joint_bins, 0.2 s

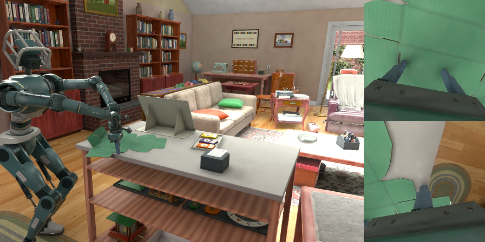R joints 90 16 -119 45 110 -67 25, 625 -194 17, 5 0 -100, 1 -100 0, 0. L joints 97 11 -124 71 104 -59 57, 547 65 15, 9 0 -100, 1 -100 0, 90. Torso joints 356. Base. Camera 1056 -1677 608, -4 97 -26, 100 4 2

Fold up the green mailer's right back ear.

125 126 129 124 128 129 126 1 128 128 128 128 128 128 128 209 128 128 128 128
